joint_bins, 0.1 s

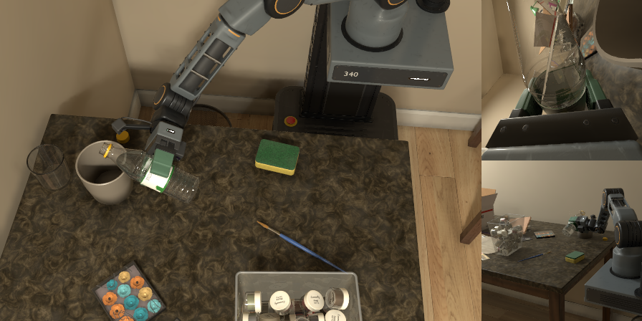R joints 56 67 70 116 63 102, 557 -475 121, 100 -5 -7, -8 -44 -90, 61. Torso joints 459. Camera 1103 -248 1081, -53 -5 -85, -9 100 0

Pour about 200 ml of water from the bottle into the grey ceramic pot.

127 126 131 130 130 141 152 128
